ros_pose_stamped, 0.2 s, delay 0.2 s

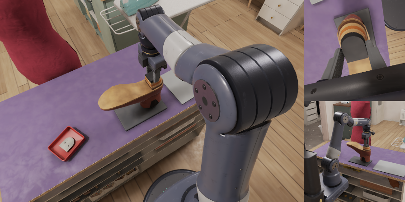R 526 -69 211, -1 0 -100, -100 -3 1, 42. Base. Camera 153 136 731, 45 -24 -86, -49 -87 -2
pose: {position: {x: 0.5265, y: -0.0685, z: 0.2109}, orientation: {x: 0.719, y: -0.695, z: -0.004, w: 0.002}}
gripper: {position: 0.0419}
base: {forward: 0.0000, left: 0.0000, turn_left: 0.000}

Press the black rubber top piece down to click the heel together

pose: {position: {x: 0.5262, y: -0.0685, z: 0.2066}, orientation: {x: 0.719, y: -0.695, z: -0.005, w: 0.003}}
gripper: {position: 0.0303}
base: {forward: 0.0000, left: -0.0001, turn_left: 0.001}
